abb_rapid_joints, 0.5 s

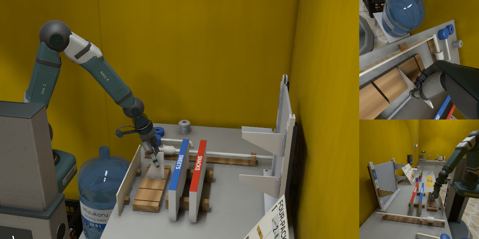R joints 62 12 134 10 -80, 228 -376 92, -42 -48 -77, 87 5 -50, 2, tips 17 30 126, 21 50 120, 5 45 113. Torso joints 581. Base. Camera -1117 -729 965, 88 18 -45, 20 -98 0
MoveAbsJ [61.8,11.9,134.1,10.4,-79.9], vmax, fine, tool0;
g_MoveTo 1.8;
Set_thumb [17.0,30.4,126.2];
Set_index [20.8,49.6,119.8];
Set_middle [5.0,44.8,112.7];
Set_torso [581.3];
Set_base [0.0,0.0,0.0];

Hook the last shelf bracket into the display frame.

MoveAbsJ [61.3,11.9,134.1,10.5,-79.6], vmax, fine, tool0;
g_MoveTo 0.4;
Set_thumb [17.0,62.6,115.3];
Set_index [19.8,35.6,111.8];
Set_middle [4.9,33.8,104.8];
Set_base [-0.1,0.0,0.0];
